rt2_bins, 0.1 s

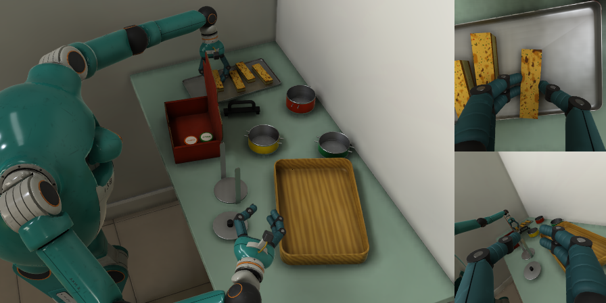R 534 -238 1089, 25 97 -7, 90 -26 -36, 30, tips 0 -24 145, 12 23 147, -12 23 147. L 450 627 804, 9 -24 -97, -98 -17 -5, 25, tips 0 21 145, 12 -20 147, -12 -22 147. Base. Camera 437 -1074 2151, 2 70 -71, 100 -5 -2

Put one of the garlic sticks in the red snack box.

0 128 128 128 128 128 128 194 128 128 128 128 128 128 128 128 128 129 129 130 128 128 128 210 128 128 128 128 128 128 128 128 128 128 128 128
